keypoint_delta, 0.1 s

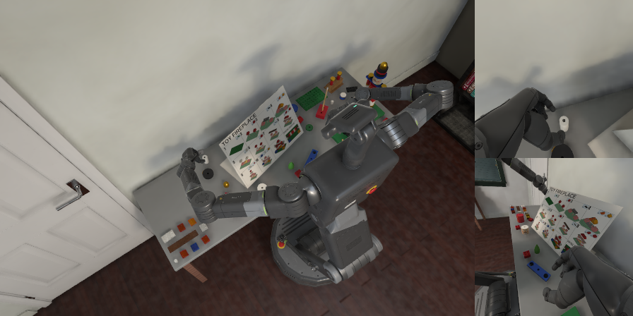R 349 1505 894, -9 87 -49, -99 0 17, 24, tips 15 20 124, 15 74 126, 7 43 74, -10 40 66, -22 39 59. L -319 1561 808, 40 87 29, 59 -1 -81, 26, tips 15 -18 124, 15 -75 125, 6 -44 74, -10 -40 66, -21 -39 60. Base. Camera 1684, -7 89 45, 100 8 0

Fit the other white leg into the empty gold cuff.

R500500500505500499496500501t500500500i500500500m500501500r500500500l500500500 L485522508501501505491500509t500500500i500499500m499500500l500500500
